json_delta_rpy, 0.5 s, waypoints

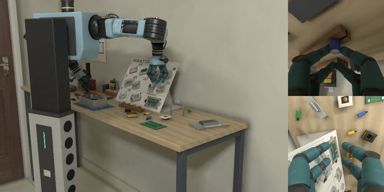R 303 -377 181, 0 0 -100, -87 49 0, 22, tips 19 -19 131, 19 19 131, -19 19 131, -19 -19 131. L 515 274 53, 28 -49 -83, 87 49 1, 16, tips 19 14 130, 19 -18 131, -19 -5 131, -19 5 131. Base. Camera -1197 -1167 461, 84 49 -21, 50 -86 -1

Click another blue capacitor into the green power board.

{"right": {"position": {"x": 0.0, "y": 0.1, "z": 0.0}, "grip": 0.19, "index": {"index_x": 0.0, "index_y": 0.0, "index_z": -0.1}, "middle": {"middle_x": 0.0, "middle_y": 0.7, "middle_z": -0.1}, "ring": {"ring_x": 0.0, "ring_y": -0.7, "ring_z": -0.1}}, "left": {"position": {"x": -0.2, "y": -0.2, "z": 28.8}, "grip": 0.00, "thumb": {"thumb_x": 0.0, "thumb_y": -27.0, "thumb_z": -15.8}, "index": {"index_x": 0.0, "index_y": 42.7, "index_z": -29.8}, "middle": {"middle_x": 0.0, "middle_y": 40.7, "middle_z": -35.8}, "ring": {"ring_x": 0.0, "ring_y": -40.6, "ring_z": -35.8}}, "base": {"forward": -0.1, "left": 0.0, "turn_left": 0.0}}
